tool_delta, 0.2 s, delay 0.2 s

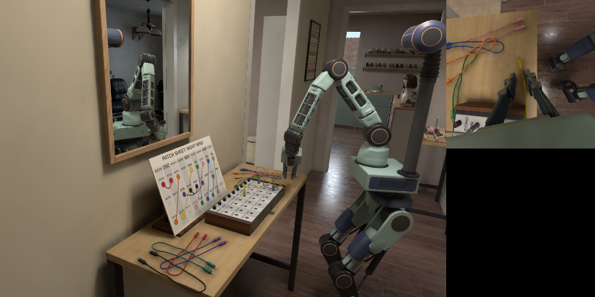R 363 571 1532, 11 86 49, 98 0 -22, 24. Base. Camera 1450, 1 28 96, 100 -3 0

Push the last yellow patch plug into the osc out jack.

R515502546501525500500 B500500500
